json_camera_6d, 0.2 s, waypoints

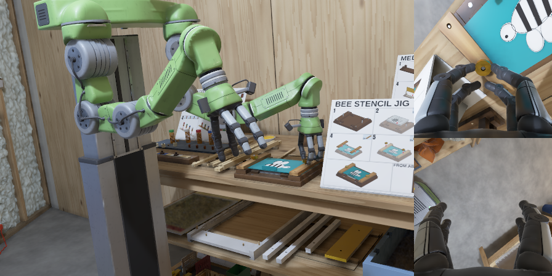R 74 26 898, 35 93 -3, 31 -15 -94, 126, tips 18 -74 147, 18 74 147, -18 74 147, -18 -74 147. L 365 71 1428, 9 98 20, -16 -18 97, 23, tips 19 19 147, 18 -20 147, -18 -11 143, -18 11 143. Base. Camera 461, -10 -97 -20
{"right": {"position": [0.074, 0.026, 0.898], "rotation": [0.882, -0.324, 0.341, 0.310, -0.147, -0.940], "gripper": 0.126, "thumb": [0.018, -0.074, 0.147], "index": [0.018, 0.074, 0.147], "middle": [-0.018, 0.074, 0.147], "ring": [-0.018, -0.074, 0.147]}, "left": {"position": [0.365, 0.071, 1.428], "rotation": [-0.982, 0.122, -0.144, -0.164, -0.179, 0.970], "gripper": 0.023, "thumb": [0.019, 0.019, 0.147], "index": [0.018, -0.020, 0.147], "middle": [-0.018, -0.011, 0.143], "ring": [-0.018, 0.011, 0.143]}, "base": [0.000, 0.000, 0.000]}

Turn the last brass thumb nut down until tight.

{"right": {"position": [0.073, 0.026, 0.898], "rotation": [0.882, -0.324, 0.341, 0.310, -0.147, -0.939], "gripper": 0.126, "thumb": [0.018, -0.074, 0.147], "index": [0.018, 0.074, 0.147], "middle": [-0.018, 0.074, 0.147], "ring": [-0.018, -0.074, 0.147]}, "left": {"position": [0.365, 0.073, 1.419], "rotation": [-0.945, 0.019, 0.328, 0.316, -0.218, 0.923], "gripper": 0.008, "thumb": [0.019, 0.009, 0.143], "index": [0.018, -0.006, 0.141], "middle": [-0.018, -0.009, 0.142], "ring": [-0.018, 0.008, 0.142]}, "base": [0.000, 0.000, 0.000]}
